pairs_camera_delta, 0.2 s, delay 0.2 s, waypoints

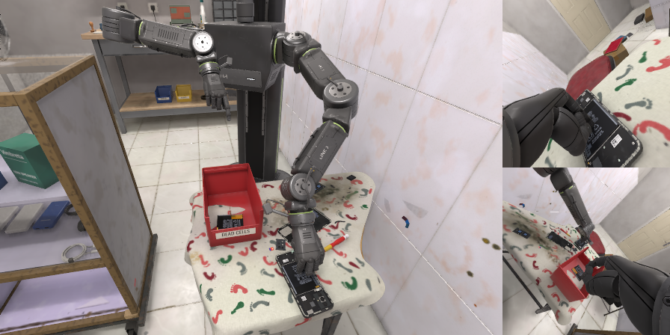R -100 -177 797, -3 81 58, 38 54 -75, 0, tips 28 65 80, 24 92 102, 4 34 54, -8 31 49, -18 32 46. L 120 251 604, 1 88 47, -18 -46 87, 0, tips 17 -37 68, 15 -39 104, 5 -36 62, -8 -34 56, -19 -33 50. Camera 1127, 0 -83 -56

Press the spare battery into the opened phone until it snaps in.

R: position x=+0 y=+0 z=-1 rotation rx=-0.4 ry=-0.3 rz=-0.1 thumb thumb_x=+0 thumb_y=+0 thumb_z=+0 index index_x=+0 index_y=+0 index_z=+0 middle middle_x=+0 middle_y=+0 middle_z=+1 ring ring_x=+0 ring_y=+0 ring_z=+0 little little_x=+0 little_y=+0 little_z=+0 | L: position x=+10 y=-95 z=-28 rotation rx=-0.1 ry=-0.3 rz=-0.4 thumb thumb_x=+0 thumb_y=-1 thumb_z=+0 index index_x=-1 index_y=-1 index_z=+0 middle middle_x=+0 middle_y=-1 middle_z=+1 ring ring_x=+0 ring_y=+0 ring_z=+0 little little_x=+0 little_y=+0 little_z=+1
